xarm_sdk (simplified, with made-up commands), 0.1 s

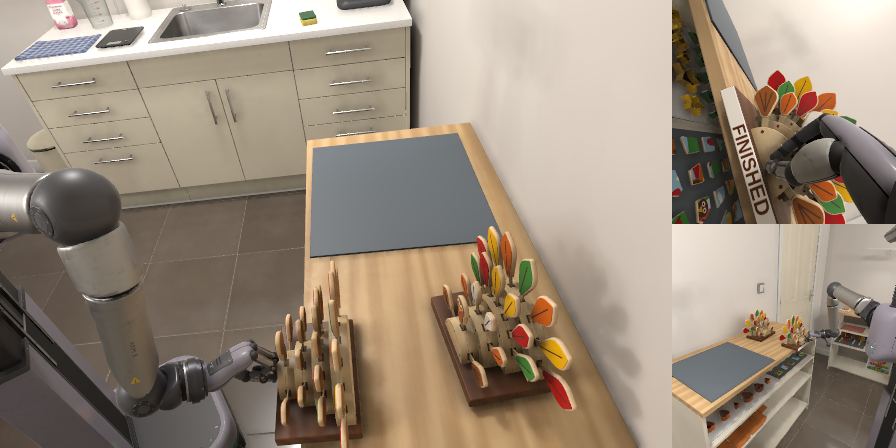R 348 -477 44, 57 -30 -77, 82 12 56, 0, tips 13 31 105, 15 41 104, 5 36 62, -9 34 55. Base. Camera 298 -898 712, 32 67 -67, 85 -51 -11
arm.set_servo_cartesian([348.1, -476.8, 43.6, 143.8, 18.6, 85.5])
arm.set_gripper_position(0)
arm.move_thumb(12.7, 30.6, 104.9)
arm.move_index(14.6, 41.4, 103.8)
arm.move_middle(5.2, 36.4, 62.3)
arm.move_ring(-8.6, 34.0, 55.4)
base.move(0.0, 0.0, 0.0)

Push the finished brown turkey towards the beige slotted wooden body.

arm.set_servo_cartesian([371.0, -490.1, 43.6, 143.8, 18.8, 85.4])
arm.move_thumb(12.9, 30.8, 104.8)
arm.move_index(13.6, 49.4, 105.8)
arm.move_middle(5.1, 36.5, 61.6)
arm.move_ring(-8.6, 34.0, 56.0)
base.move(-0.2, 0.2, 0.0)
